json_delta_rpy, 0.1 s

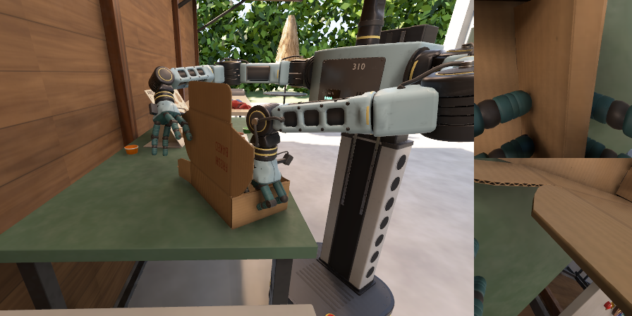R 595 -219 920, 10 59 -80, -38 77 52, 112, tips 18 -66 131, 19 67 131, -19 66 131, -19 -66 131. L 455 49 809, 1 -2 -100, -2 100 -2, 27, tips 19 22 109, 19 -21 108, -19 -21 108, -19 21 109. Base. Camera 760 442 1122, -48 -80 -35, -86 51 1

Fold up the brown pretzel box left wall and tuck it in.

{"right": {"position": {"x": 0.6, "y": -1.4, "z": 0.2}, "thumb": {"thumb_x": 0.0, "thumb_y": 3.0, "thumb_z": 0.0}, "index": {"index_x": 0.0, "index_y": -3.5, "index_z": 0.5}, "middle": {"middle_x": 0.0, "middle_y": -2.3, "middle_z": -0.4}, "ring": {"ring_x": 0.0, "ring_y": 2.2, "ring_z": -0.3}}, "left": {"grip": 0.25}}
